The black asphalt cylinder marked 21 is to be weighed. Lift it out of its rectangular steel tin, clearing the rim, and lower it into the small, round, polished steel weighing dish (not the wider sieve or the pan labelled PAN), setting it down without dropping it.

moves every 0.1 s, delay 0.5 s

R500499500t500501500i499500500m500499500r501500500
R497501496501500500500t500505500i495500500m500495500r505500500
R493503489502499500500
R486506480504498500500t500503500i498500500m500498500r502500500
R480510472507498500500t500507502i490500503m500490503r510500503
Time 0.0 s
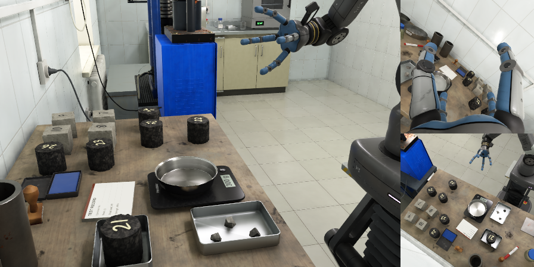C523 R536531474412507452454515587126t500427623i572500623m500572623r428500623e601479454

R475512466509497500500t500501500i499500500m500499500r501500500
R473513463511496499500t500505501i490500502m500490502r510500502
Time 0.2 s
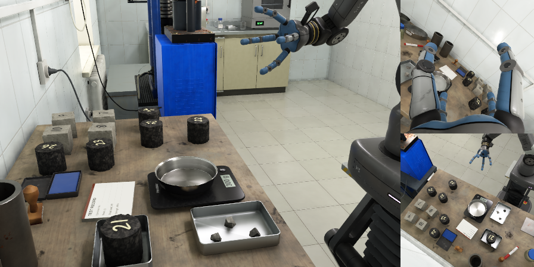C523 R535531473413508452453515587125t500430623i569500624m500569624r431500624e600479453

R472514462513496499500t500510502i483500502m500483502r517500502
R472514461513495500500t500501500i499500500m500499500r501500500
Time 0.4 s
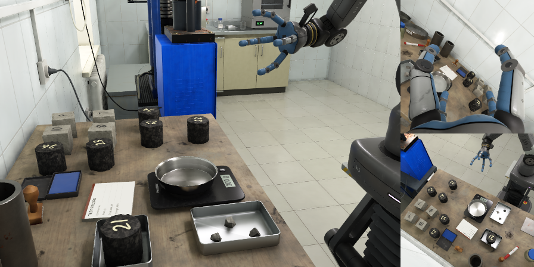C523 R532533467413509451452511587122t500432623i568500624m500568624r432500624e599479452

R471513461514495500500t500495498i508500497m500508497r492500497
R471513461515495499500i513500497m500513497r487500497
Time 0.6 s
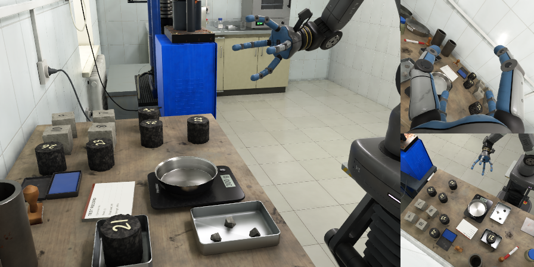C523 R527536461414512450450506587114t500436624i564500625m500564625r436500625e597478449

R472514461515494499500
R472514462515494500500
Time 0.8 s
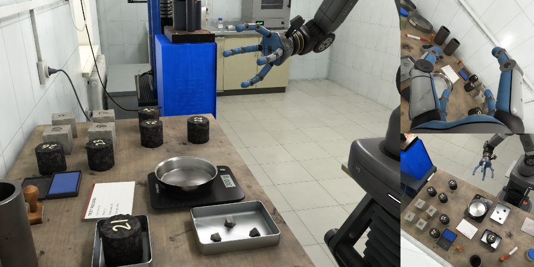C523 R521539453416517449448498585107t500438625i558500626m500558626r442500626e594477445

R472515462516495500500
R472516462516495499500
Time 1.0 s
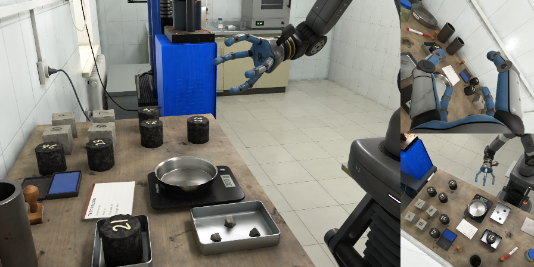C523 R513543442419524447443487581111t500436624i561500625m500561625r439500625e591476442

R472518462515495499500
R472520463515495500500
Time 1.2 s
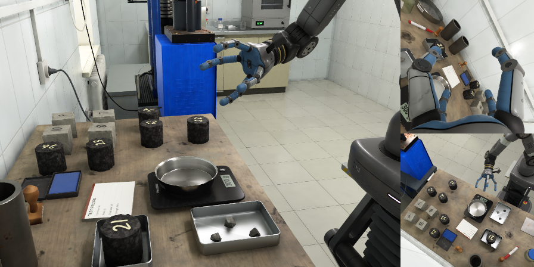C523 R507547433421531447440478577119t500434623i566500624m500566624r434500624e588476438

R473522465515495500500
R474524466514495500500
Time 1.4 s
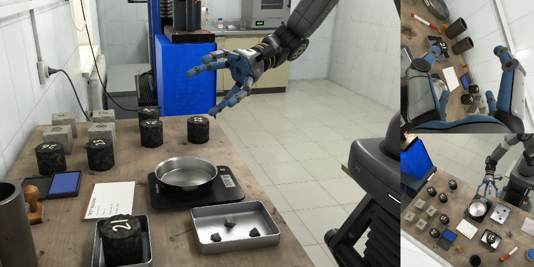C523 R501551424423537448437469571120t500433623i567500623m500567623r433500623e585477435

R475526466513495500500
R476528467513496500500
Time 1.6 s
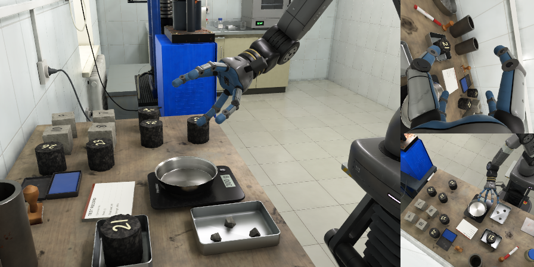C523 R495555415426543449434462564120t500433623i567500623m500567623r433500623e581478431

R478528470511497500500
R480526473509497500500
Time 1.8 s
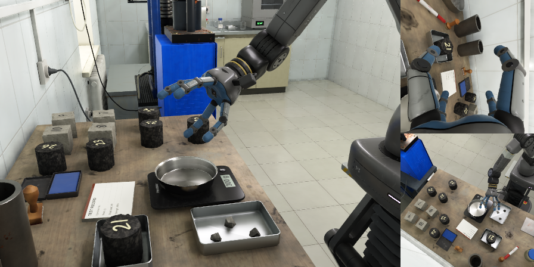C523 R490559409427548451432456559120t500433623i567500623m500567623r433500623e576480427

R484522479507497500500
R490515486504498500500
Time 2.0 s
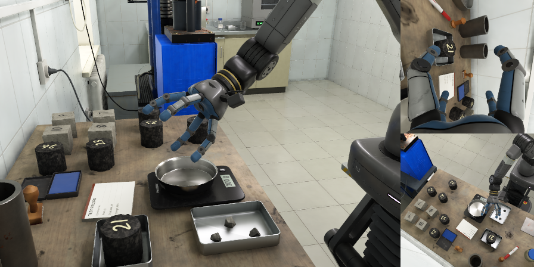C523 R485565402429553453430451551120t500433623i567500623m500567623r433500623e570483424

R495508493502500500500
hold
